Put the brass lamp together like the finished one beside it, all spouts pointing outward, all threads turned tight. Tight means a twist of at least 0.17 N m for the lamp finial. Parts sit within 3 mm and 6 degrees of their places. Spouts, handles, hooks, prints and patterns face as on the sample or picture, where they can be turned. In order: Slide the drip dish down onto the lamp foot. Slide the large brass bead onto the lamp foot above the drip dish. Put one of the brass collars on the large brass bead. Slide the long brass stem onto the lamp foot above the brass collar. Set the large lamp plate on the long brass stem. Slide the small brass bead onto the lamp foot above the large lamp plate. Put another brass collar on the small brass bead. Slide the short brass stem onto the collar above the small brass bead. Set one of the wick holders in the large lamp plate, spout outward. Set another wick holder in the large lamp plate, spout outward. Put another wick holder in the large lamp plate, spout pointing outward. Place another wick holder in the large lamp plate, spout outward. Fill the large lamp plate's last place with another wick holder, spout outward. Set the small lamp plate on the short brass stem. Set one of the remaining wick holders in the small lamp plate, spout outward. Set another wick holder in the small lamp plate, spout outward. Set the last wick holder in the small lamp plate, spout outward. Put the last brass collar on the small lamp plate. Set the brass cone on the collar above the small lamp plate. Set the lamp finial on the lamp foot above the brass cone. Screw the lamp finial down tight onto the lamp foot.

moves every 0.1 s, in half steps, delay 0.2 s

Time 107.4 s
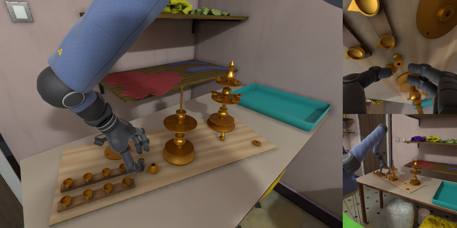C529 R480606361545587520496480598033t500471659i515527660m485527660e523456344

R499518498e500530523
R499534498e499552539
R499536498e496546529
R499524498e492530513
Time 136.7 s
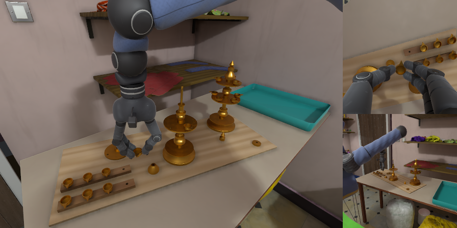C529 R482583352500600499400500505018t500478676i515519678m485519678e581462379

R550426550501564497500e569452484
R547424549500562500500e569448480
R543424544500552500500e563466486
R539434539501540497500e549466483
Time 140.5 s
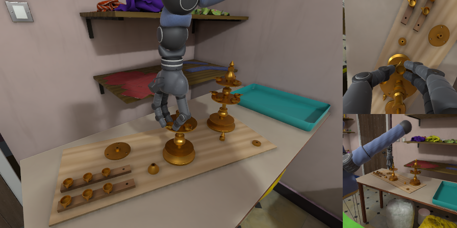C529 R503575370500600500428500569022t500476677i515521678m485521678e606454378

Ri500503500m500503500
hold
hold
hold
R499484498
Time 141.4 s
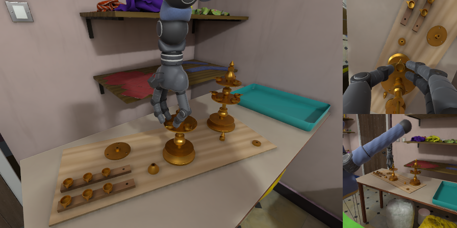C529 R502569369500600500427500568029t500474677i515525678m485525678e606452377

R423524457500452500500e414502492
R413542459500440500500e402512492
R411548466500434500500e399516491
R414552473500430500500e400520489
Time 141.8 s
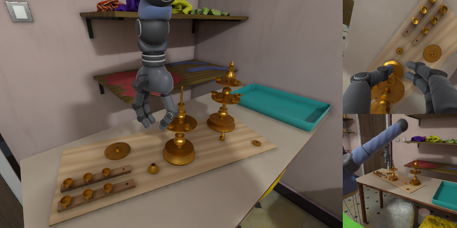C529 R486573361500600500408501540029t500474677i515525678m485525678e588450374

R415552475501428502500e404522486
R413552471501430502500e404524481
R414552467501436502500e405524477
R420550465501444502500e411526476
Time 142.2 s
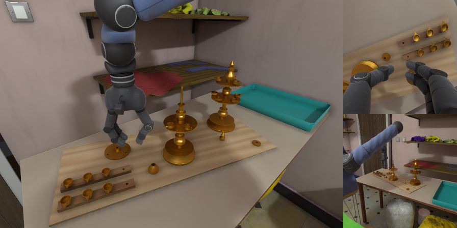C529 R465587355501600499402501482029t500474677i515525678m485525678e565454370

R429550468501454502500e423530481
R451550477501474502500e444534490
R472546487e466534501
R490528495501498502500e485524505
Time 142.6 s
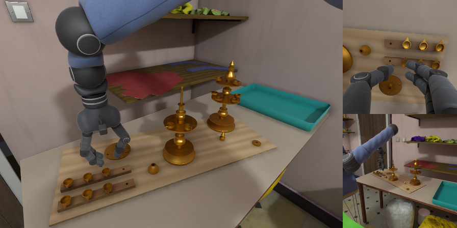C529 R452597350501600500410501456029t500474677i515525678m485525678e548459365

Re498510505
hold
hold
R501518496501508502500
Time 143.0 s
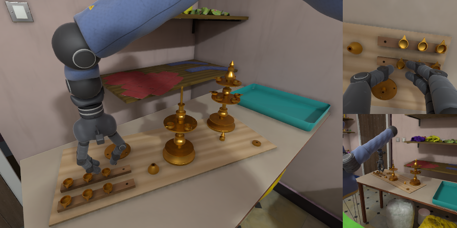C529 R451601350501600500411501455029t500474677i515525678m485525678e546462365

R501536497500514500500
R499538498
R497526499e491520505
R501512496e494510502
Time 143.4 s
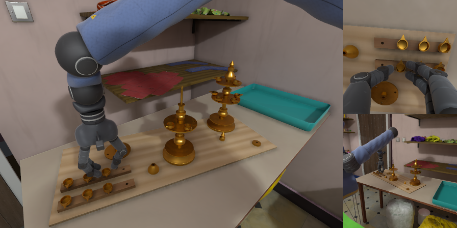C529 R451607350501600500408501461029t500474677i515525678m485525678e544467367

Re499504503
hold
hold
hold
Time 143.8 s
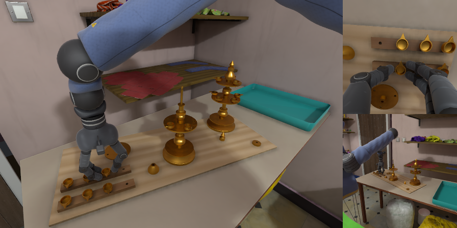C529 R451609349500600500408500461029t500474677i515524678m485525678e544467367

hold
R500500500
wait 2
R499500498t500504500i500496500m500496500
Rt500505500i500495500m500495500
Rt500505500i500495500m500495500
Rt500505500i500495500m500495500
Rt500501500i500498500m500495500
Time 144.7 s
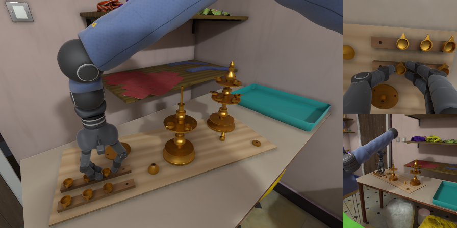C529 R451609350501600500408500461022t500477677i515521678m485522678e544467367

Rm500499500
Rt500504498i500497499m500498499
Rt500507497i500496498m500497498
R499498498
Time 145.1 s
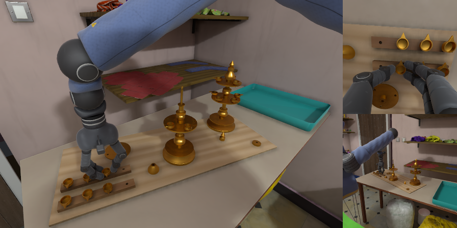C529 R451609350501600500408501461020t500477677i515520679m485519679e544467367

R501488497i500495499m500496499
R501478496t500505499
R499470496
R499470496
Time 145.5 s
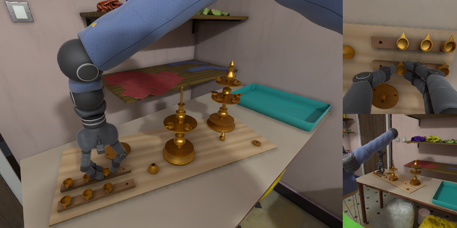C529 R451608350501600500408500461018t500479676i515520678m485520678e544466367

R499480498
hold
hold
hold
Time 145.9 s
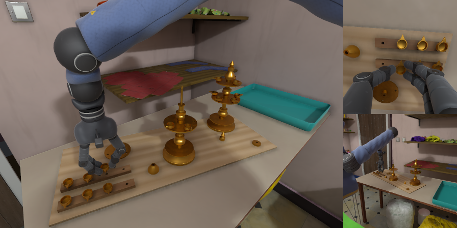C529 R451603350501600500408500460018t500479677i515519678m485519678e546464367

R514476497500498500500e515484499
R533456497500494500500e536466500
R561450498500482500500e560458506
R585456500500470500500e576456511
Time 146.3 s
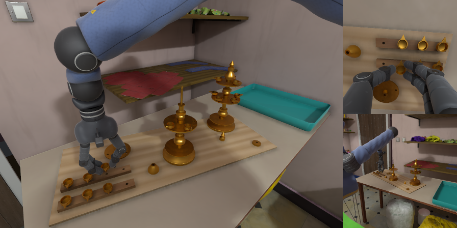C529 R453600350500600500409500459018t500479677i515519679m485519678e550460366

R593452505500462500500e586452510
R590444508499456498500e588450503
R583434513499452498500e587446494
R577426513499450498500e586442486
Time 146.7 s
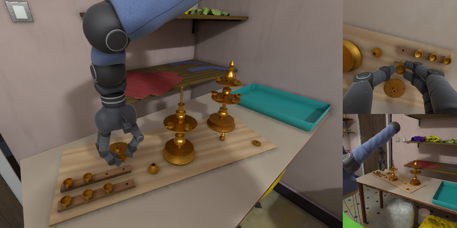C529 R471590351499600500421500439018t500479677i515519679m485519678e569449367

R576424511501450497500
R579428508501448497500
R584432508499446498500e598472495
R587436512499448498500e604490505
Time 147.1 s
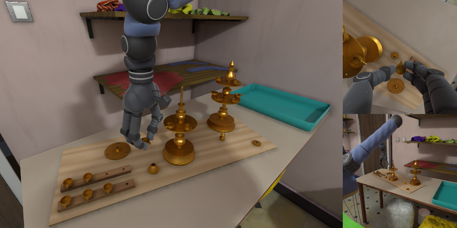C529 R488575353499600501449500414018t500479677i515519679m485519678e589436364

R587440518499450498500
R585442525501452497500
R578446540501454497500e595510504
R571456557501458496500e585522512
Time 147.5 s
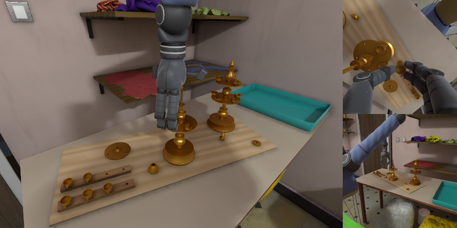C529 R508561357499600500486500401018t500479677i515519679m485519678e613432362

R555476576501468496500e560516506
R537492580501476497500e538526516
R518514564501486497500e521546535
R510532541
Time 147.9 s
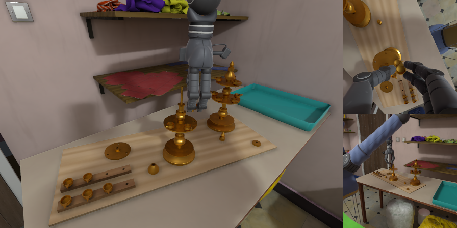C529 R523554372499600500516500401018t500479677i515519679m485519678e629437364

R502524518
R499504503
hold
hold
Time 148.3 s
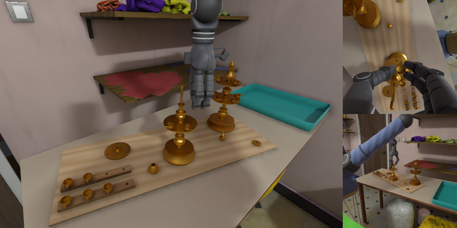C529 R524559378500600500518500402018t500479677i515519679m485519678e629442368

R497520510500506500500
R497542520500512500500
R497548516500510500500
R499542504
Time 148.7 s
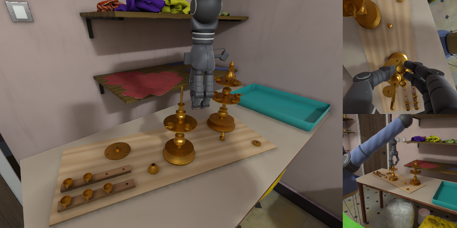C529 R524562379501600500515500401018t500479677i515519679m485519678e628445371

R499532498
R501522496e499514509
R499512496e499506504
R499508498
